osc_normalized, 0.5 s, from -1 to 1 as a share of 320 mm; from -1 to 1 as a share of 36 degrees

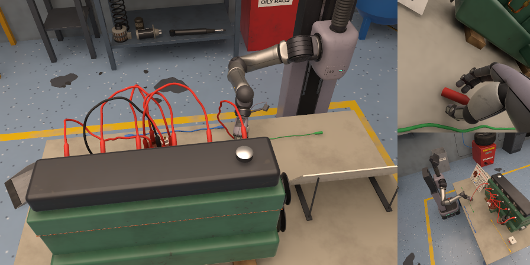R 394 -444 26, 15 13 -98, 87 -49 6, 31, tips 12 18 104, 20 61 106, 5 61 105, -9 34 56. Base. Camera 1334 -678 1102, -69 4 -72, 10 99 -4

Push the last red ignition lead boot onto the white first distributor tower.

[0.002, -0.002, -0.001, 0.052, 0.033, -0.011, 0.25, 0.000, 0.000, 0.000, 0.000, 0.000, 0.000, 0.000, 0.000, 0.000, 0.000, 0.000, 0.000, 0.000, 0.000, 0.000]
